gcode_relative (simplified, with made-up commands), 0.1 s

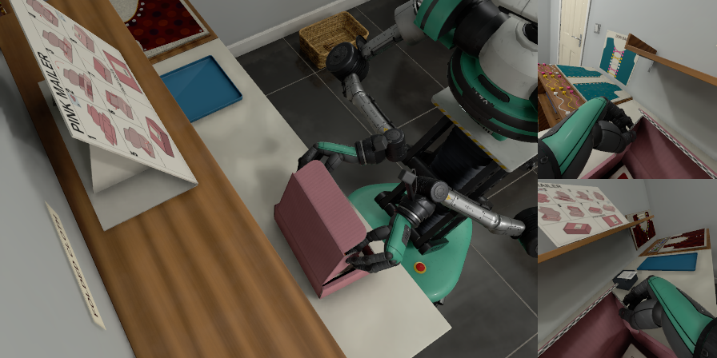R 523 -102 985, 85 15 -50, 25 -96 14, 0, tips 18 44 124, 20 60 127, 4 55 125, -12 50 121, -28 51 109. L 549 112 988, 79 -35 -50, -47 -87 -13, 0, tips 18 -40 124, 22 -57 127, 4 -51 125, -12 -47 120, -27 -49 109. Base. Camera 893 297 1884, -28 -43 -86, -84 54 1

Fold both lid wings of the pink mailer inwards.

T1 G91 G1 X-9.2 Y0.1 Z-8.7 A-1.5 B-3.7 C-0.5 S0.0
T1 M100 (thumb) -0.8 -0.8 0.9
T1 M100 (ring) 0.1 -1.3 -0.1
T2 G91 G1 X-8.8 Y2.1 Z-8.2 A-0.1 B-4.0 C0.5 S0.0
